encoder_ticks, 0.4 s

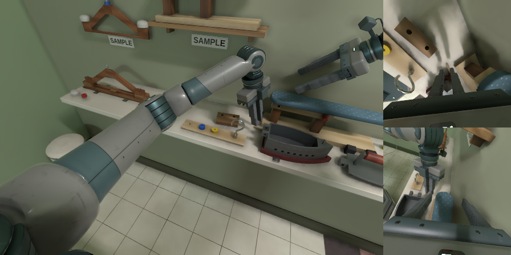R joints 102 27 -96 55 -45 65 109, 820 -90 1038, 17 70 -69, 98 -3 21, 96. L joints 74 12 -55 70 67 -96 111, 758 14 873, 13 -28 -95, 87 -43 24, 20. Torso joints 589. Base. Camera 135 32 1322, 70 30 -65, 39 -92 0
3209,2350,954,2674,1542,2790,3285,96,2893,2180,1426,2842,2816,961,3316,20,589,0,0,2048

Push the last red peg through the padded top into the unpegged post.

3209,2350,954,2674,1542,2790,3285,96,2887,2154,1450,2749,2836,957,3372,20,589,0,0,2048
